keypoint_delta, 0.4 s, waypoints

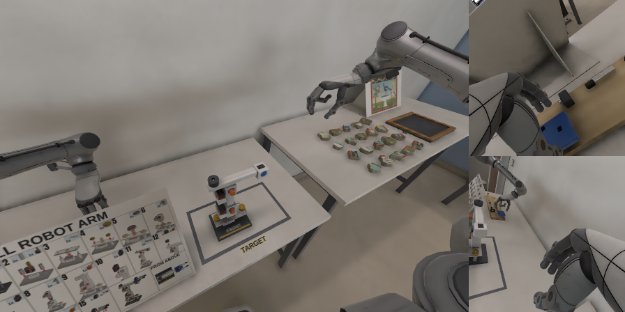R 308 282 557, -23 96 -14, -93 -18 31, 38, tips 14 23 134, 25 78 135, 7 77 136, -11 43 72. L -483 548 325, 1 100 -2, -45 2 89, 65, tips 12 -10 134, 26 -91 135, 7 -91 135, -11 -44 71. Base. Camera 633, 0 66 75, 100 0 0

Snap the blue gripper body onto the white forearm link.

R500500500495499501504500498t500500500m500501500r500500499 L499536499503499496498500505t500496500i500504500m500503500r500500499 B500500500
